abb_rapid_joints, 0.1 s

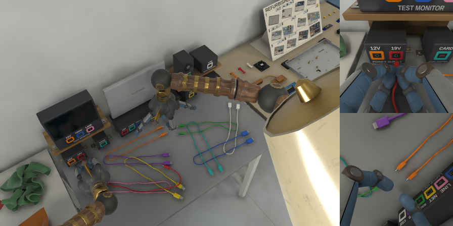R joints 27 66 -79 79 64 -95 55, 774 -109 91, 0 -1 -100, 99 -11 0, 22, tips 0 -21 163, 146 0 158, 0 21 163, -146 0 158. L joints 51 79 -131 103 -18 -56 -106, 815 286 41, 91 0 -41, 29 -70 65, 1, tips 0 9 177, 10 0 176, 2 -12 178, -12 2 177. Torso joints 351. Base. Camera 88 262 1184, 52 -30 -80, -55 -83 -5
T_ROB_R: MoveAbsJ [27.0,66.5,-79.2,78.9,64.4,-95.3,54.9], vmax, fine, tool0;
T_ROB_R: g_MoveTo 22.3;
T_ROB_R: Set_thumb [0.0,-20.6,162.7];
T_ROB_R: Set_index [145.9,-0.2,157.5];
T_ROB_R: Set_middle [-0.1,21.3,162.6];
T_ROB_R: Set_ring [-146.0,-0.2,157.6];
T_ROB_L: MoveAbsJ [50.9,79.2,-131.4,102.9,-17.6,-56.0,-106.0], vmax, fine, tool0;
T_ROB_L: g_MoveTo 1.5;
T_ROB_L: Set_thumb [0.0,9.4,176.5];
T_ROB_L: Set_index [10.2,-0.3,176.1];
T_ROB_L: Set_middle [1.8,-11.7,177.9];
T_ROB_L: Set_ring [-12.3,1.7,177.3];
Set_torso [350.9];
Set_base [0.0,0.0,0.0];

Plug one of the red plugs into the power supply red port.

T_ROB_R: MoveAbsJ [27.0,65.1,-79.5,77.5,63.1,-94.2,56.8], vmax, fine, tool0;
T_ROB_R: g_MoveTo 22.7;
T_ROB_R: Set_thumb [0.0,-20.6,162.8];
T_ROB_R: Set_index [145.5,-0.2,157.9];
T_ROB_R: Set_middle [-0.1,20.9,162.2];
T_ROB_R: Set_ring [-145.6,-0.2,157.8];
T_ROB_L: MoveAbsJ [50.9,79.1,-131.4,102.8,-17.7,-55.9,-106.0], vmax, fine, tool0;
T_ROB_L: g_MoveTo 0.0;
T_ROB_L: Set_thumb [0.0,-3.3,168.1];
T_ROB_L: Set_index [-10.1,0.2,162.4];
T_ROB_L: Set_middle [-0.3,13.2,161.4];
T_ROB_L: Set_ring [10.0,-0.4,162.3];
